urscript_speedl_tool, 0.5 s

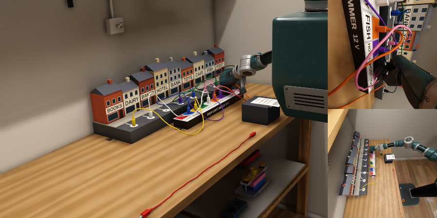R 275 495 1699, 28 63 72, -94 2 34, 0, tips 9 55 118, 20 37 117, 6 46 64, -10 43 56, -22 41 50. Base. Camera 550, -3 32 95, 100 8 0

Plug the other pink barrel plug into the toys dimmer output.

speedl(in_tool([-0.034, 0.001, -0.029, 0.00, 0.00, 0.00]), a=5)
rq_move(223)
set_thumb([-0.003, -0.049, 0.010])
set_index([-0.006, 0.043, 0.009])
set_middle([0.000, -0.002, 0.015])
set_ring([0.000, -0.005, 0.019])
set_little([0.001, -0.004, 0.010])
set_base([0.000, 0.000, 0.002])
